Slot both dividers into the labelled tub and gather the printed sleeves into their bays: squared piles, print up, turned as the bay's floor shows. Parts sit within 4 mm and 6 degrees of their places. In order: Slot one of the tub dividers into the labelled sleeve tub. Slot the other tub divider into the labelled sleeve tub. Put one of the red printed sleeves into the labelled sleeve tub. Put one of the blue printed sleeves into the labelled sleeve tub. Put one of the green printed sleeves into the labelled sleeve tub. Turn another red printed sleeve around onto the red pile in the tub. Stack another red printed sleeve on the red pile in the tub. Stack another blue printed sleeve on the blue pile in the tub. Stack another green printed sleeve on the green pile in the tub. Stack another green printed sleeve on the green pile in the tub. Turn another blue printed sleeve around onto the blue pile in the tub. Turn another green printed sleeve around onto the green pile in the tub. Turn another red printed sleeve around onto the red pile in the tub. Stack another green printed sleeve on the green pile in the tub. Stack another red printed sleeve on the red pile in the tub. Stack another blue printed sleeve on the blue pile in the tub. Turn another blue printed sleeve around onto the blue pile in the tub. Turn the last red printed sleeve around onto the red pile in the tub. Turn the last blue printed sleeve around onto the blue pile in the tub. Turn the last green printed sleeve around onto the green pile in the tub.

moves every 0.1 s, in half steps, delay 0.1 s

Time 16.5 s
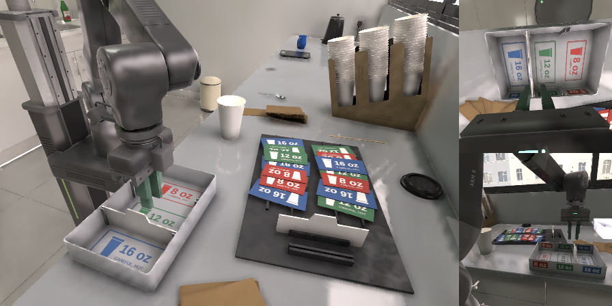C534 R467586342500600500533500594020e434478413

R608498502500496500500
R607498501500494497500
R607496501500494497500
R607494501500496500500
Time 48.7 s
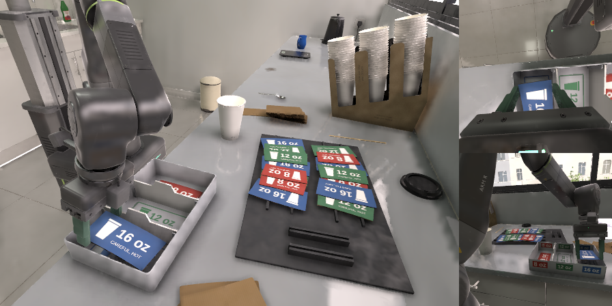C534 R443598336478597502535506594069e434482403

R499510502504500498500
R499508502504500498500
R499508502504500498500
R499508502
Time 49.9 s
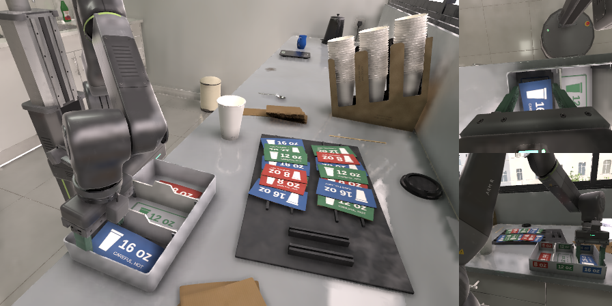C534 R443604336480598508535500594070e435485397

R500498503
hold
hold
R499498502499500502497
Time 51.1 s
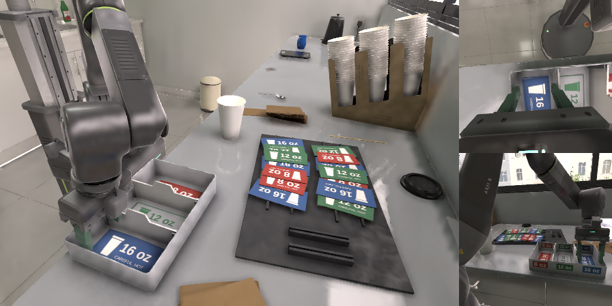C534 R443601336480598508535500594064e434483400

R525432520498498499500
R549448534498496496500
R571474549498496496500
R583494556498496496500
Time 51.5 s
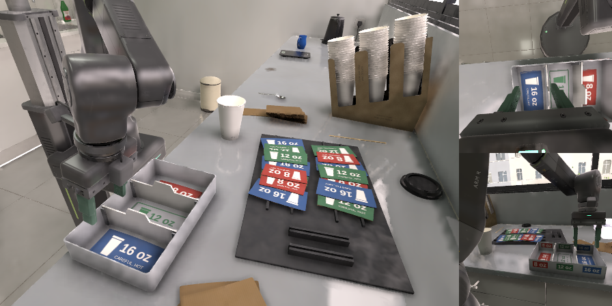C534 R447587338481598507534500594064e432479409

R586504559499494494500
R586504559
R588504560499496494500
R588506560499494494500
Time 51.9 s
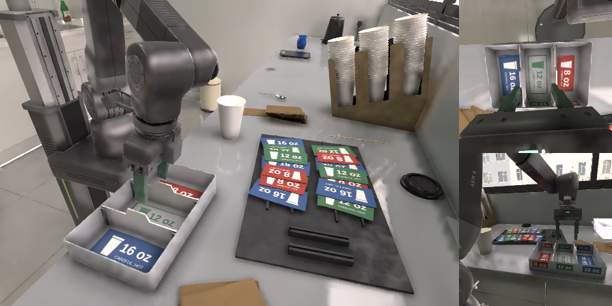C534 R465585350483599505530501595064e436478416

R586506559499494494500
R587504557499496494500
R586504559499496494500
R586504559499496494500
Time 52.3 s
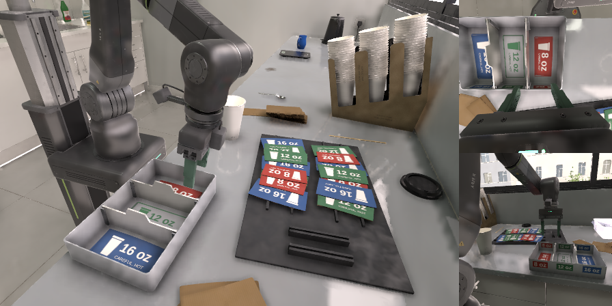C534 R487586365487599503527501596064e442478421

R585504558499496494500
R585504558499496494500
R586504559499494494500
R586504559499494494500
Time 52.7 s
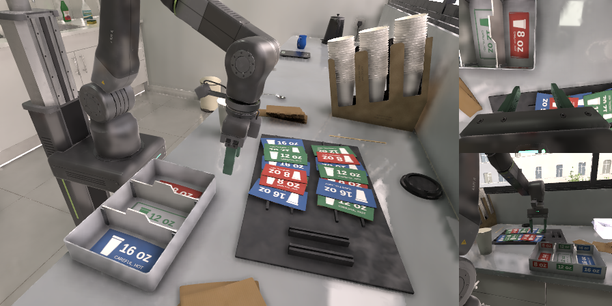C534 R506588377490599502524501597064e450480425

R585504558501496493500
R585504558501496493503
R586504556499496494500
R585504558499494494500
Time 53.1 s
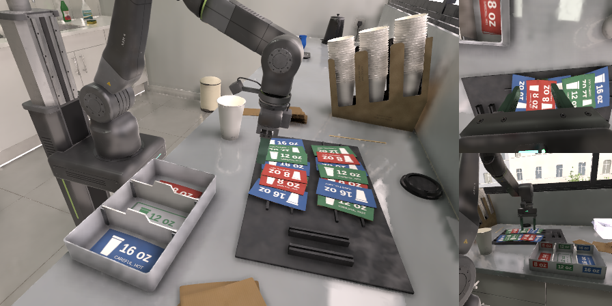C534 R525589390494600501520500598064e459484429

R585504558499494494500
R585506558499496494500
R580514554499496494500
R569526548499496494500
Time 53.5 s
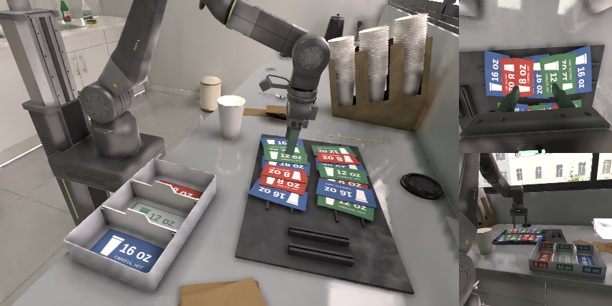C534 R545590403497600500516500599067e469490433

R549542534
R529552521
R512548507
R503536503
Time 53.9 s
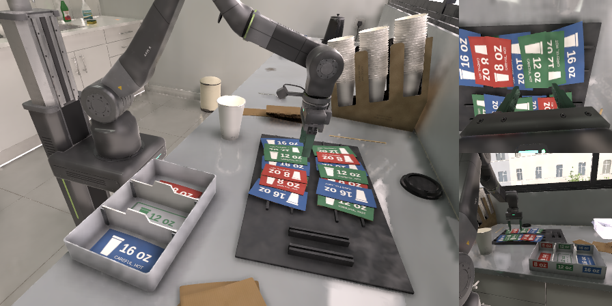C534 R556597411499600500514501599067e479497436

R497520500
hold
hold
hold
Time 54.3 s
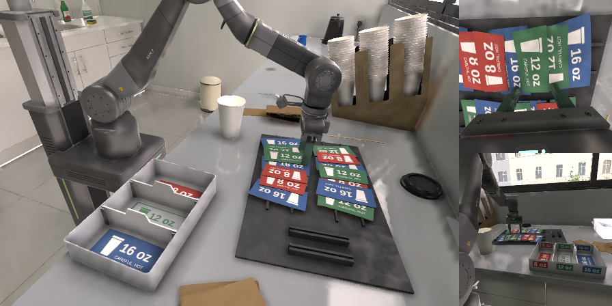C534 R557604411499600500514500599067e481499436

hold
hold
R498498499
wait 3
R497504500
R496510499
R497512500
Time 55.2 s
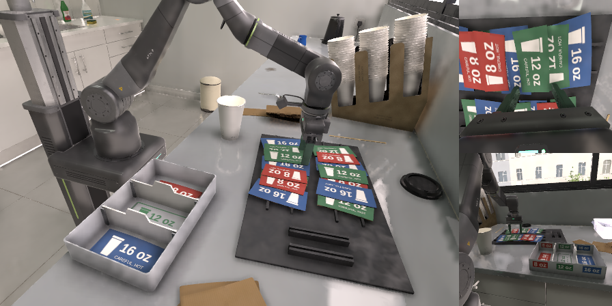C534 R557604411500600500514500599067e481499436

R497508500
R497504500
hold
R497500500501498498497
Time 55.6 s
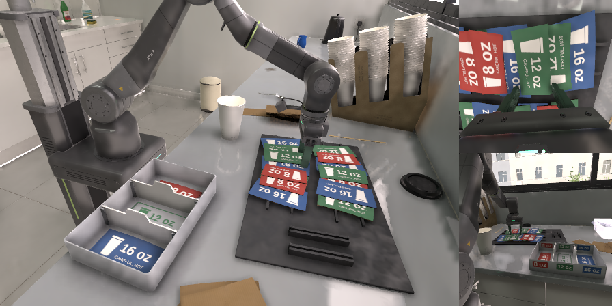C534 R557607411500600500514500599067e482499436

hold
R498498499500500500500
hold
R499500502500500500497
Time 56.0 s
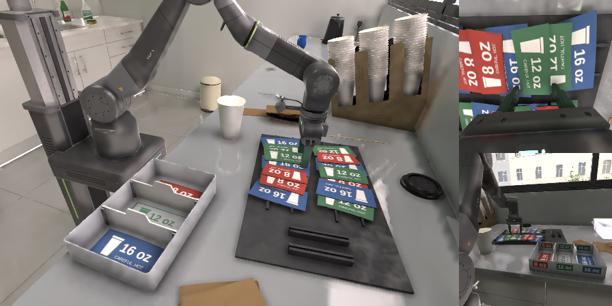C534 R557607411500600500514500599064e482499436

hold
R497500500500500500497
hold
R498496499
R498486499
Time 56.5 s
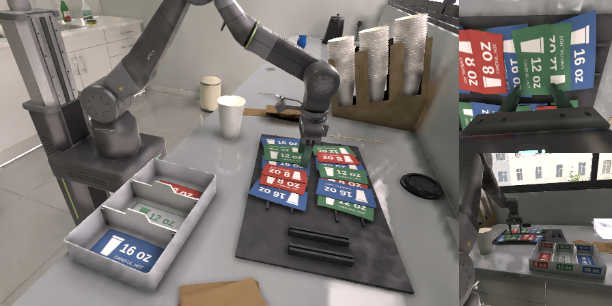C534 R557607411500600500514500599062e482499436

R497470500
R496444499500502497500
R493424497
R474416482498504496500
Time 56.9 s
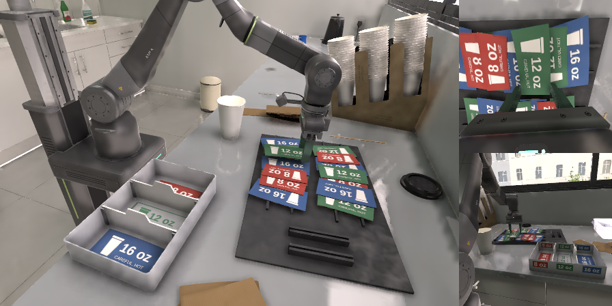C534 R557600411500600500514500599062e479497436

R453424465499506494500
R433448452499506494500
R420474443499506494500
R414490438498506496500
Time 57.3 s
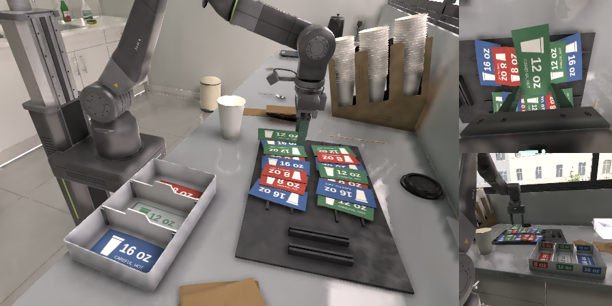C534 R548585404504600499518500598062e466487434

R414494438498506496500
R415496437499506494500
R414496438499506494500
R414496438498506496500
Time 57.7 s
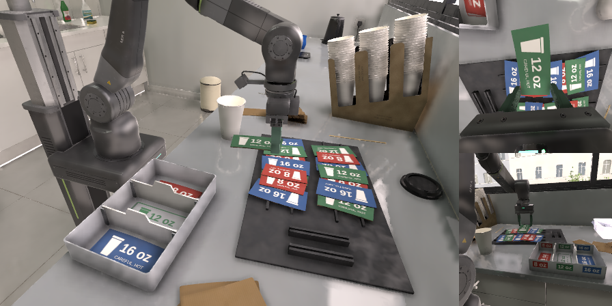C534 R529584390509600499522499597062e453481431

R414496438497506495500
R414498438497506495500
R415496440498506496500
R415496440498506496500
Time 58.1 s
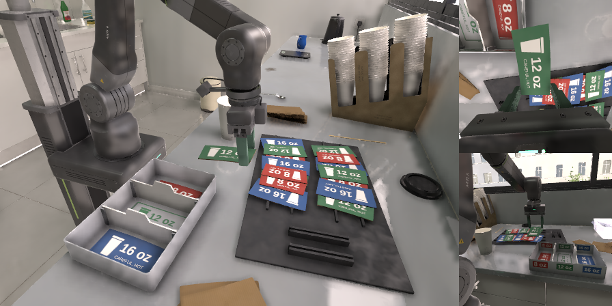C534 R513583378512599497526500597062e441477428

R414496438498506496500
R414496438498506496500
R415496440497506495500
R417498441497506495500
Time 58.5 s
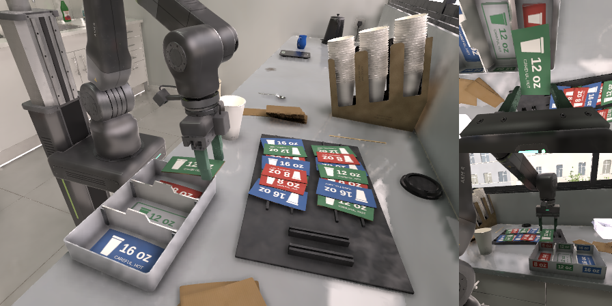C534 R494583364516599496530499595062e432475426

R423502446498506496500
R441514458
R462528474497502500500
R480538487497502500500
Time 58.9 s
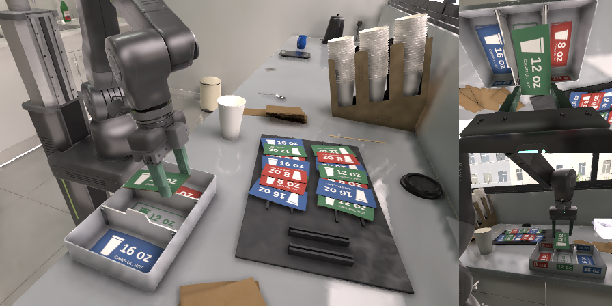C534 R475584351520598494534499594062e428474422

R493542497
R499540502
R500534503
R499520502
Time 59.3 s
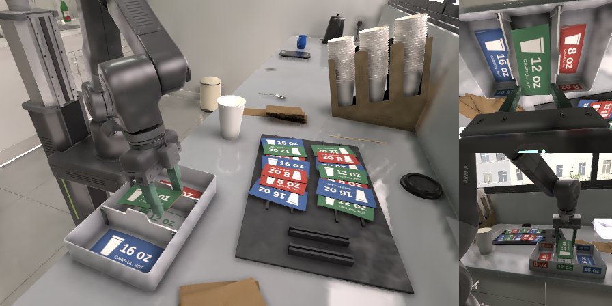C534 R473593348520598493535500594062e430476417

hold
hold
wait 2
R500498503
R502498504
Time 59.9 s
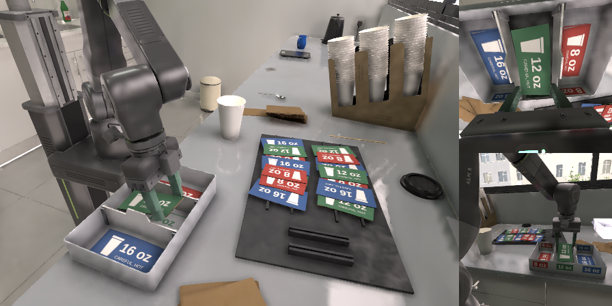C534 R473595348520598492535500594062e431477416

hold
hold
hold
R499508502500500497500
R499520502498498496500
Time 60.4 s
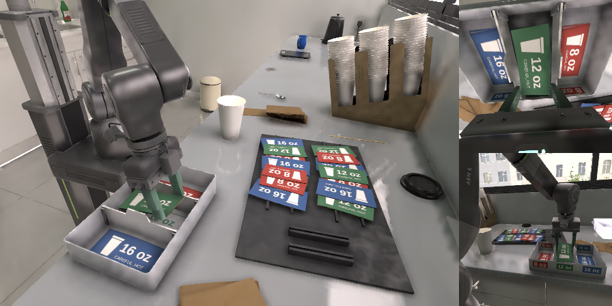C534 R473596349520598492535500594062e431477416

R499530502
R500532503
R500528503
R499518502500500500504
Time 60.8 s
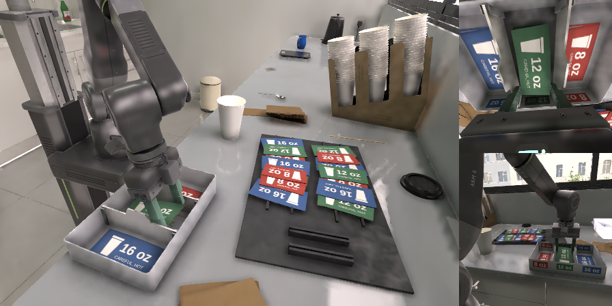C534 R473601349521597492534500594062e434478413

R499508502
hold
hold
hold
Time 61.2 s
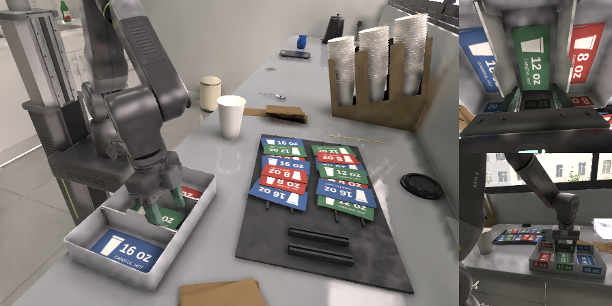C534 R473604349521597492534500594066e435479412

hold
R500480503
R499458502
R499436502
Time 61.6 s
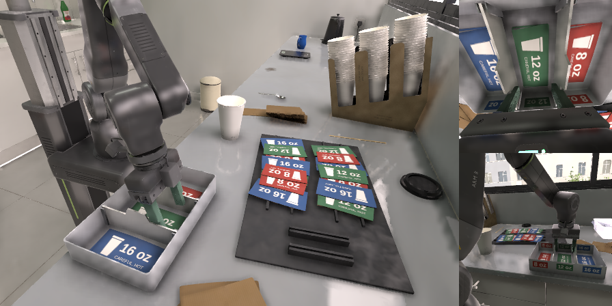C534 R473601349521597492534500594066e434478412

R503426505
R526432518500498503500
R551446533503498505500
R572474548504498508500
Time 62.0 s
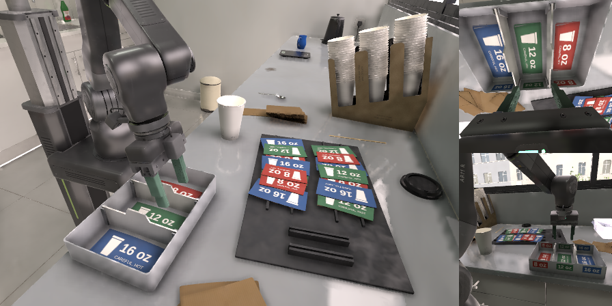C534 R475588350521597492534500594066e429475421

R583498556504496508497
R588508560504496508497
R589508558502496507500
R588508560502498507500
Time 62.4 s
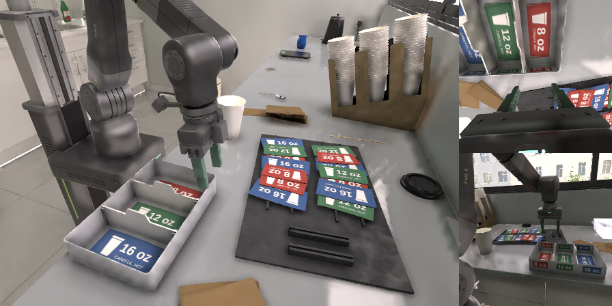C534 R495586363514599495532500595065e435476424

R588508560502498507500
R588508560504496508500
R589508558504496508500
R587508557503496505500
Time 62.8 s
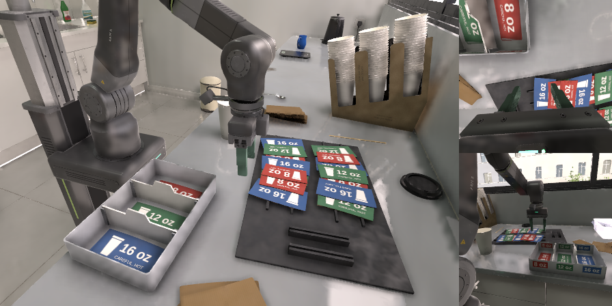C534 R515588376507600497529501596063e447479425

R586510559503496505497
R582516558502498507500
R574526552502498507500
R555540537502498504497
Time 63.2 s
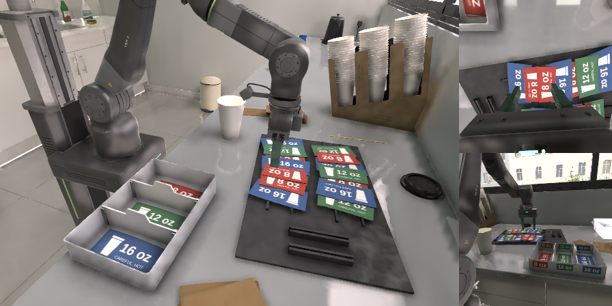C534 R532591387502600499527501596063e461485428

R532552523
R514550511
R503540503
R497522500
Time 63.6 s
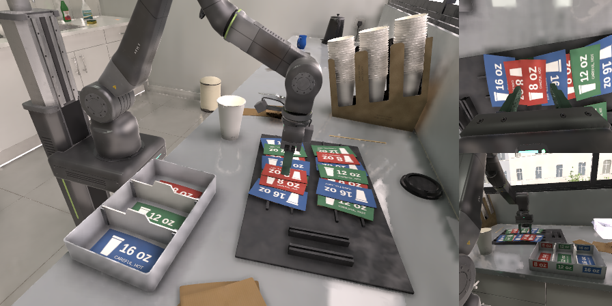C534 R541602393500600500527500596060e471492428

R497506500
hold
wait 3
R497498497
hold
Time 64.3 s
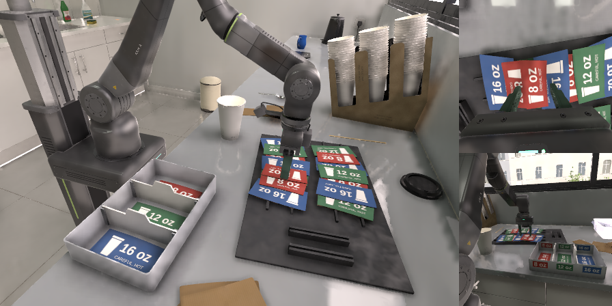C534 R541604393500600500527500596060e472493428

hold
hold
R499508502
R497514503
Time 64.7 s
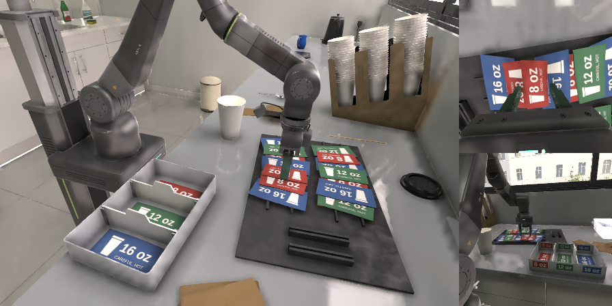C534 R541604393500600500527500596060e472492428

R497514503
R499510502500500500497
hold
hold
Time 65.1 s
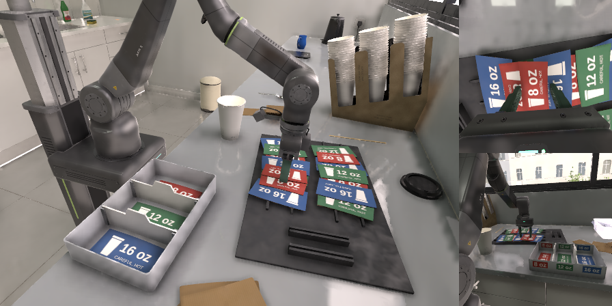C534 R540607393500600500527500596060e474494428

hold
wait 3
R497502500500500500497
hold
hold
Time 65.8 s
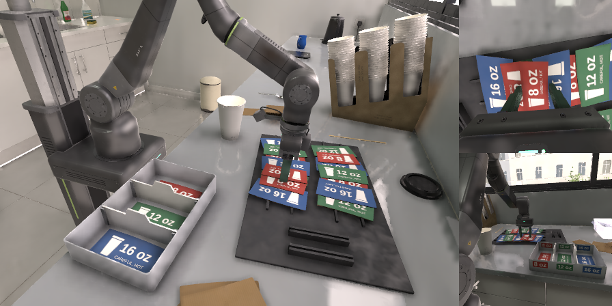C534 R541607393500600500526500596056e474494427

R497500500
R497488500
R497472500500504500500
R496448499501520498500
R487434497500542500500
R463438491500570500500
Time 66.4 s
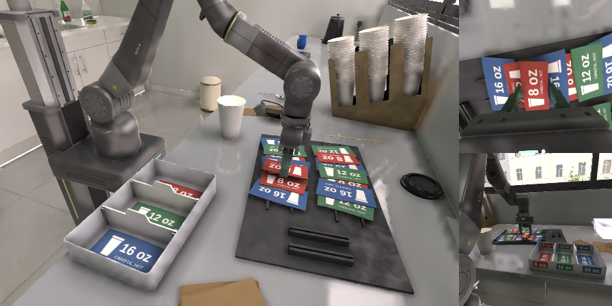C534 R540603393500600500530500596056e471491428

R442454487500590500500
R427472482500598500500
R421486480500602500500
R419494479500602500500
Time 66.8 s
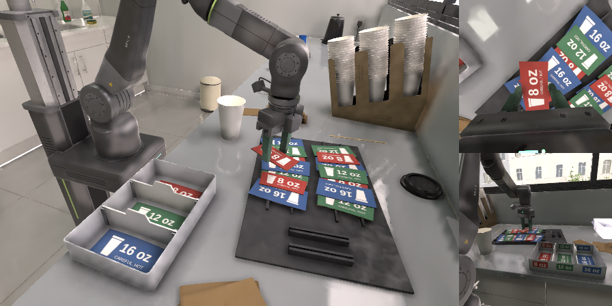C534 R529591390500600500582500557056e459484429

R421496480502600501500
R420496482502600501500
R418496481500602500500
R418496481500602500500
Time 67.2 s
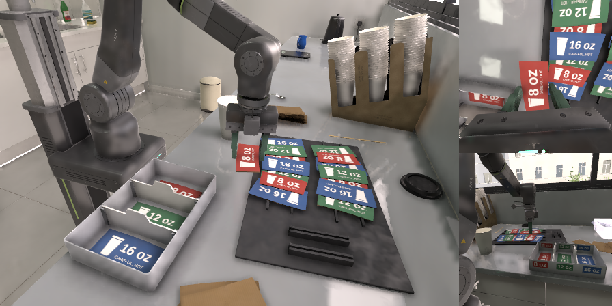C534 R512590386500600501599500483056e448479428

R419496479499600502500
R421496480499600502500
R420496482500600500500
R418496481500600500500
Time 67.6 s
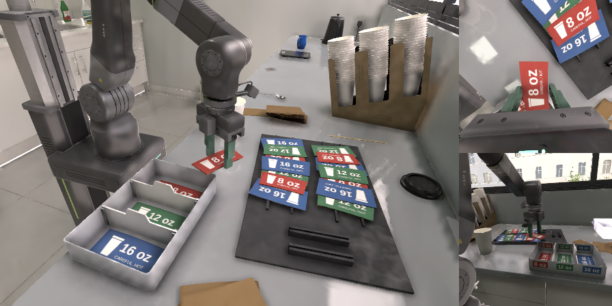C534 R494589381500600500559500419056e437475429

R421496480500600500500
R425500481502596501500
R431506483502586501500
R452518490499552502500
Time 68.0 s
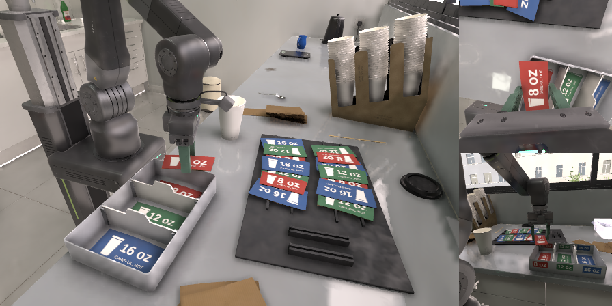C534 R477589376501600501487501401056e428473431

R475524496
R491516498499502502500
hold
hold
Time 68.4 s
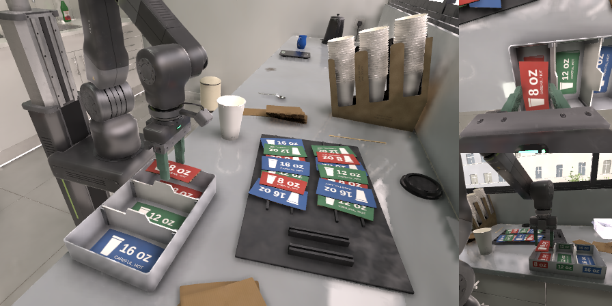C534 R470593374500600500465500406056e427473430

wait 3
R500500503
hold
R502500501
hold
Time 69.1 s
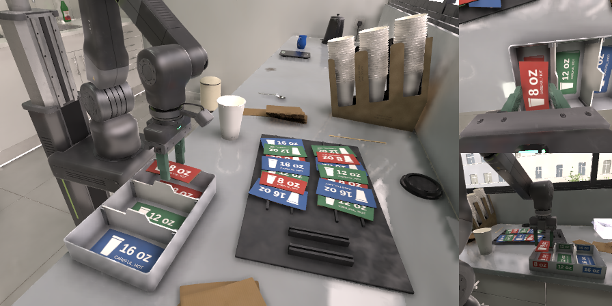C534 R470593375500600500465500406056e427473430

hold
R499508502
R499518502
R500522500
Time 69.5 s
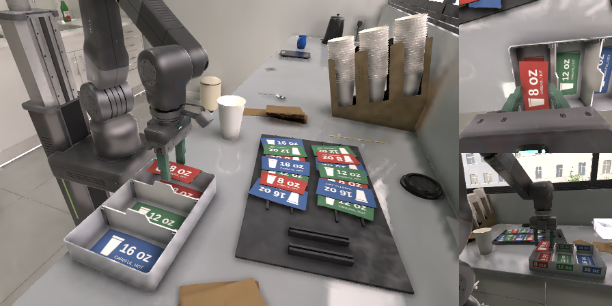C534 R470594375500600500465500406056e428473429

R500524500
R499532502500498500500
R499540502
R500542500
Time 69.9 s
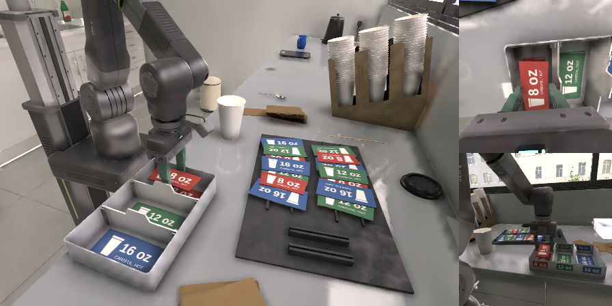C534 R470600375500600500465500406056e432474426

R502540501
R500530503
R499518502500500500504
R499508502
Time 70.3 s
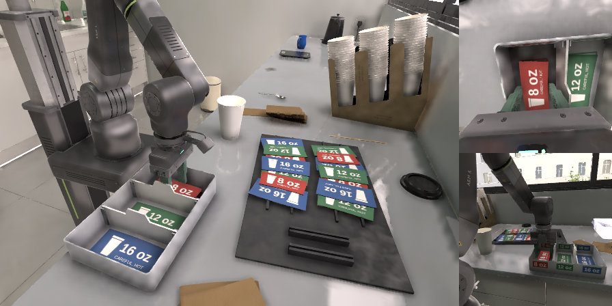C534 R470608375500600500466500406056e438477422

R499502502
hold
hold
hold
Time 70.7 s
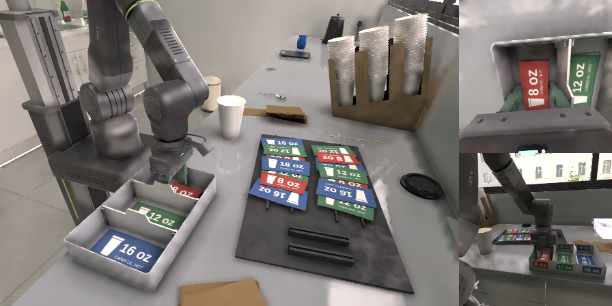C534 R470610375500600500466500406060e438477421

hold
R499484502
R499468502
R499450502
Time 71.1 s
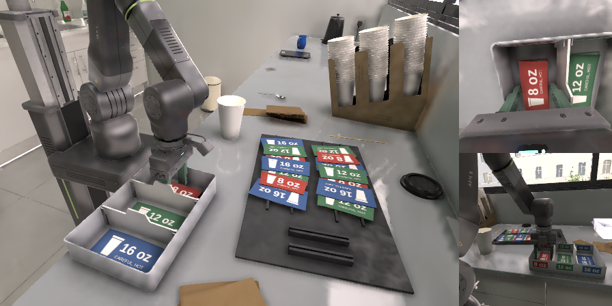C534 R470608375500600500466500406060e437477422

R499436502
R499430502
R503430503500494500500
R520436503500458500500
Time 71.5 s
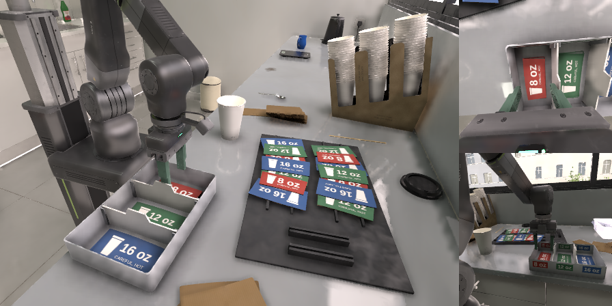C534 R470597375500600500466500406060e429473428

R542448505500418500500
R563474507500400500500
R578498508500398500500
R582508509500398500500
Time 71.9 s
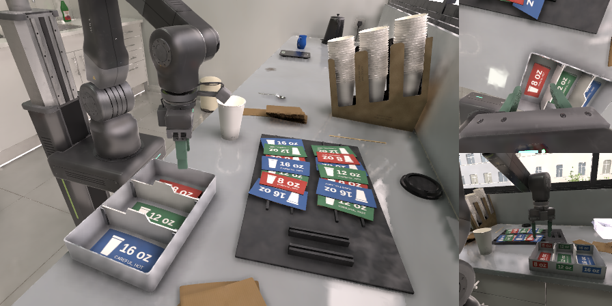C534 R479585376500600500516500401060e427473431

R582508509500398500500
R581506511500398500500
R581506511501398498500
R582508509501398498500
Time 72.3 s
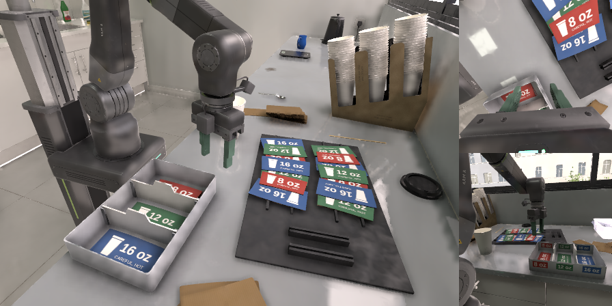C534 R495586377500600500575500434060e439476428

R581508508498398499500
R579506510498398499500
R579506510501398498500
R581506511501398498500
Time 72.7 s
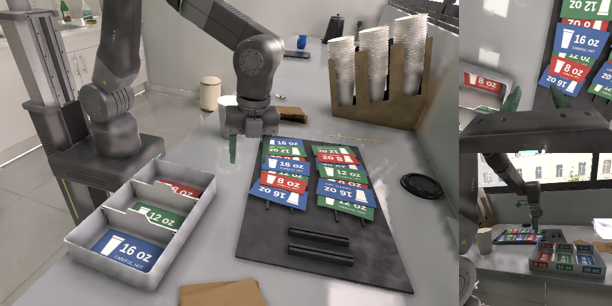C534 R513588379500600500600500506060e451481426

R579508510500400500500
R577516510498400499500
R572528509498404499500
R553542507500438500500
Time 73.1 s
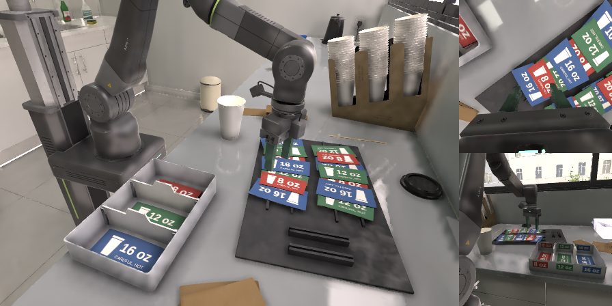C534 R533591382500600500560500580060e464488424

R535552505501474498500
R516550503500492497500
R504542501
R499522502
